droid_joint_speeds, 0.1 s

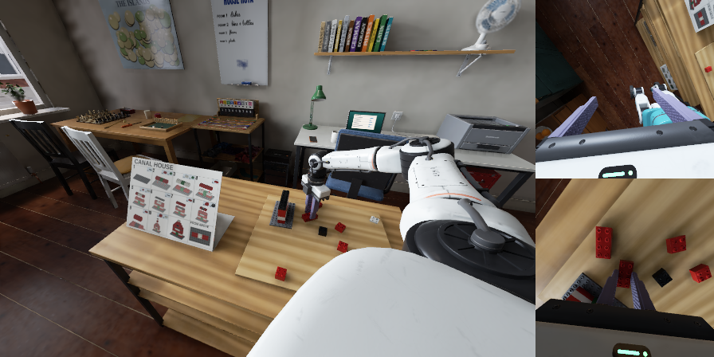R joints 80 85 -104 75 -84 66 106, 360 -624 43, 0 0 -100, -88 47 0, 29. L joints -14 141 46 94 142 -103 38, 358 257 494, 0 0 -100, 0 -100 0, 128. Torso joints 388. Base. Head -49 33. Camera 128 -67 597, 55 -64 -55, -76 -65 0

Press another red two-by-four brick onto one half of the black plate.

[0.00, 0.00, 0.00, 0.00, 0.00, 0.00, 0.00, 1.00, 0.00, 0.00, 0.00, 0.00, 0.00, 0.00, 0.00, 0.00, 0.000, 0.000, 0.000, 0.00, 0.00, 0.00]
